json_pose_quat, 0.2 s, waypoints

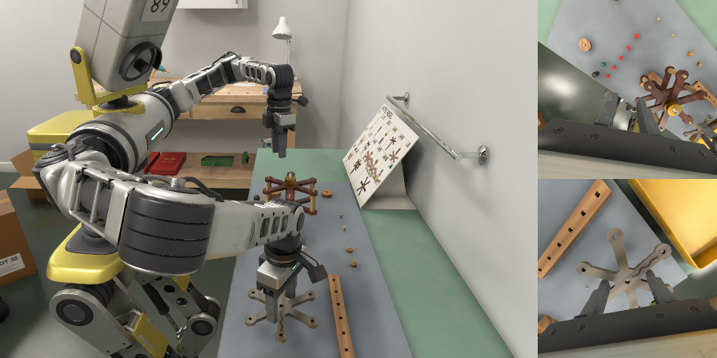R 390 -194 843, 0 0 -100, -51 -86 0, 62. L 379 219 1015, 1 0 -100, 42 -91 0, 33. Base. Camera 383 -717 1386, -3 90 -44, 100 3 0
{"right": {"position": [0.390, -0.194, 0.843], "rotation": [0.001, 0.965, -0.263, 0.000], "gripper": 0.062}, "left": {"position": [0.379, 0.219, 1.015], "rotation": [0.002, 0.977, 0.214, 0.002], "gripper": 0.033}, "base": [0.000, 0.000, 0.000]}

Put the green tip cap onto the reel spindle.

{"right": {"position": [0.390, -0.194, 0.844], "gripper": 0.058}, "left": {"position": [0.368, 0.254, 1.011], "rotation": [-0.001, 0.897, 0.442, -0.001]}}
